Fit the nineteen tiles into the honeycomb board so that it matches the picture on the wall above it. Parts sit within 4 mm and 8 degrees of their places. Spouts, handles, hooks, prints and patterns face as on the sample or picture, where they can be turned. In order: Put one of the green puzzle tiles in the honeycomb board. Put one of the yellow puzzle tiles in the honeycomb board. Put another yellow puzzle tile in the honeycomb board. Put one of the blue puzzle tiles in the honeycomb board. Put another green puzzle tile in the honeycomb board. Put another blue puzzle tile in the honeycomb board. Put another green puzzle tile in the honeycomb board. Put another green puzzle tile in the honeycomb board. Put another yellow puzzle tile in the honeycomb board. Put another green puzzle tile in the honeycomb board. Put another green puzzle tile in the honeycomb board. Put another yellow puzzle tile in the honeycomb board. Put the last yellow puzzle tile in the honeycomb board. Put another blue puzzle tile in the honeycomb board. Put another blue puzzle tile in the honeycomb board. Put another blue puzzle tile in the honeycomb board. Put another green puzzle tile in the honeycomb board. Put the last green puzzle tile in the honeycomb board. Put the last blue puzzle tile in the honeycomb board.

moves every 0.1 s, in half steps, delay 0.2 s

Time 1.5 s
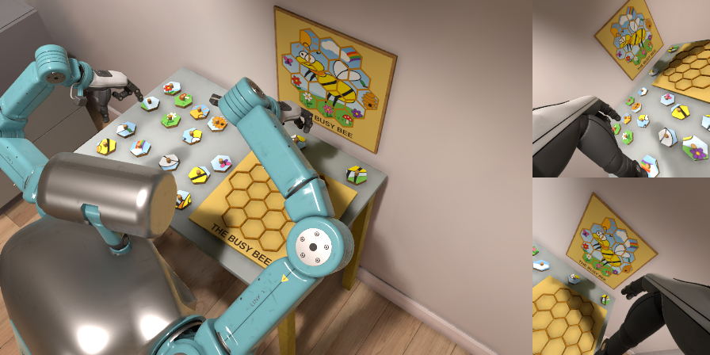C553 R501697416500600500574500568096t515488623i521606624m504606625e515670338 L397716471500600500426500433053t515501624i516409625m506456575e324714446

R531540409500494500500 Lt500487500i500513500
R531544402498494501500e548532402 Lt500487500i500513500
R531544400498492501500e539534398 Lt500489500i500512500
R531544400498492501500e533542394 Lt500490500i500510500
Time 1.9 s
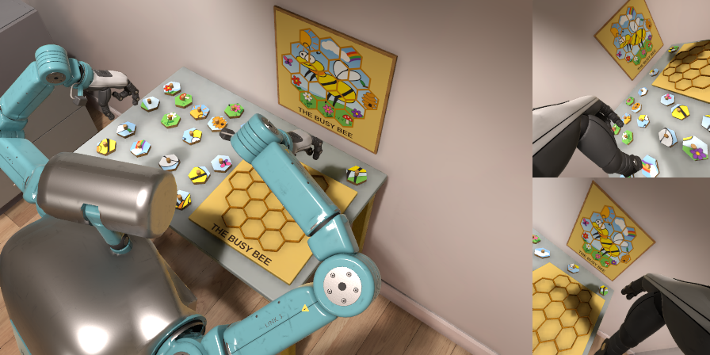C553 R507705399500600501571499571096t515488623i521606624m504606625e526676321 L397716470500600500426500433032t515487624i516423625m506456575e324714446

R533544400499492502500e522546392 Lt500491500i500504500
R533544402499492502500 Lt500498500i499500500
R531544402498494501500 Lt501493499i501510498m500500498
R531544402498494501500 Lt500499500i500503500m500500499
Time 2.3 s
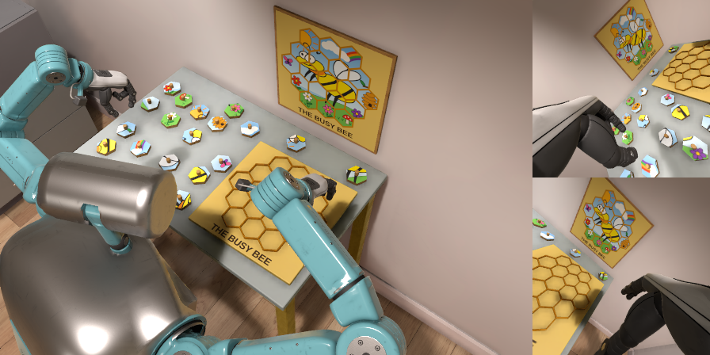C553 R515715376500600501566500575096t515488623i521606624m504606625e531686297 L397716470500600500426500433018t515477624i515431625m506456575e324714446

R531544400500492500500 Lt500494499i500505499
R533544400500492500500 Lt501483496i502514496m500500498
R533544400498494501500 Lt500498500i500501500m500500501
R533544402498494501500 Lt500492498i500506498m500500499
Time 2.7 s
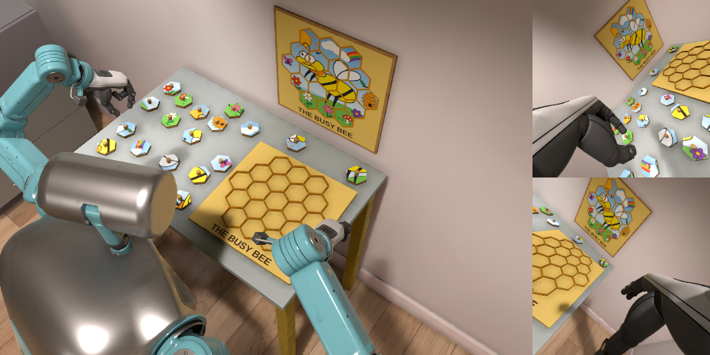C553 R520724357500600501562499578096t515488623i521606624m504606625e526699271 L397716470500600500426500433006t516469623i516440624m506456573e324714446

R533544400498494501500 Lt499508502i498490502m500500502
R533544400498494501500
R533544400500494500500e398548416 Li499492502
R529540407500494500500e406548437
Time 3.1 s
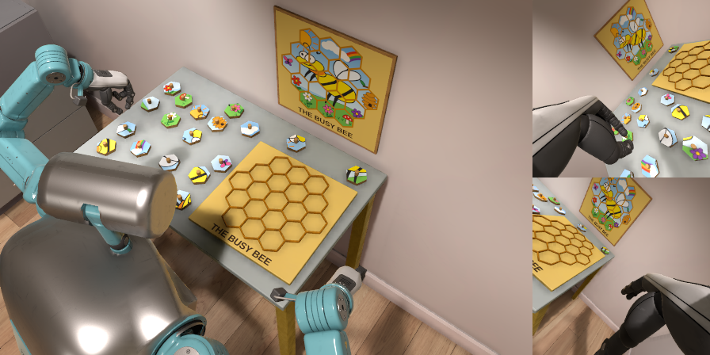C553 R527733336500600500558500581096t515488623i521606624m504606625e509710248 L397716470500600500426500433008t515470624i516437624m506456574e324714446

R525536418500494500500
R519526441
R513516465498496499500
R506506486
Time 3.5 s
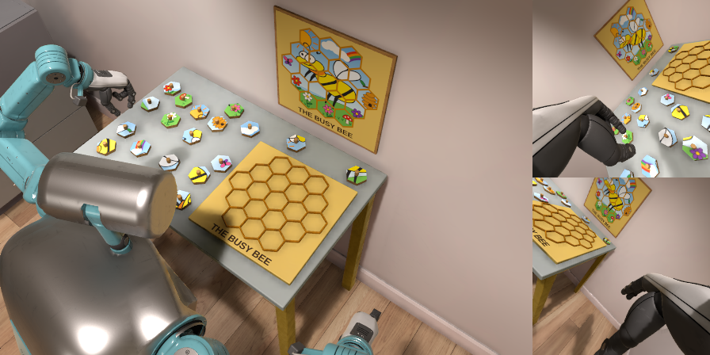C553 R533741318500600501555500583096t515488623i521606624m504606625e491718238 L397716470500600500426500433012t515472624i515434625m506456575e324714446

R503502495500500500500
hold
hold
hold
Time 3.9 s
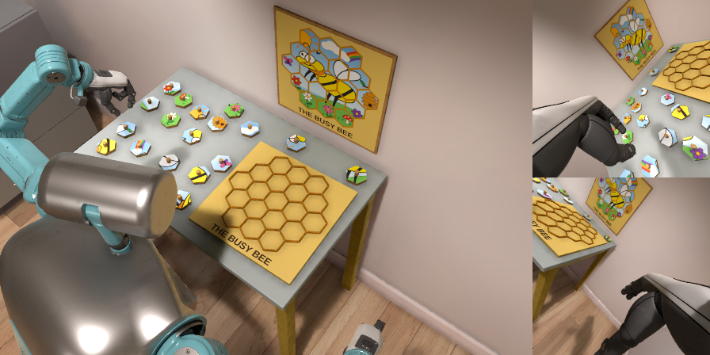C553 R533741317500600500555500584096t515488623i521606624m504606625e490719237 L397716470500600500426500433012t515472624i515434625m506456575e324714446

B502500506
B507501521
B512501538
B515502548
B515502546
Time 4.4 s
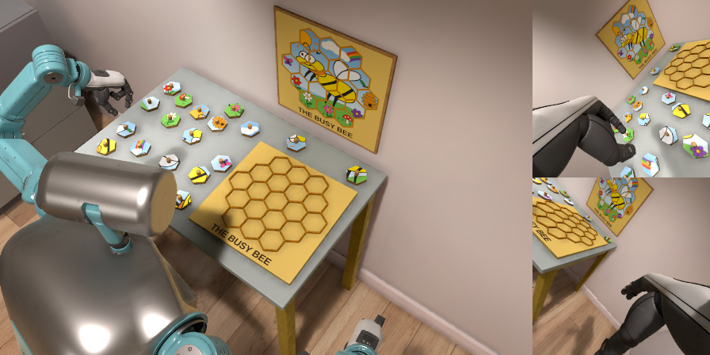C553 R535741324500600500551500586096t515488623i521606624m504606625e497718245 L392716472500600500429500430012t515472624i515434625m506456575e318714444

B512501534
B505500516
hold
hold
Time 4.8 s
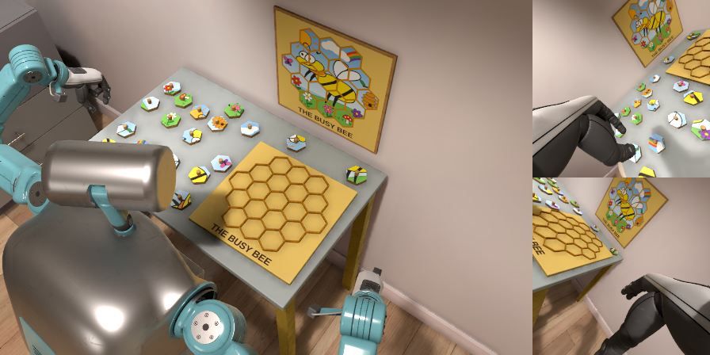C553 R538741347500600500540500592096t515488623i521606624m504606625e509718260 L379717475500600500438500422012t515472624i515434625m506456575e310714439

hold
hold
hold
hold
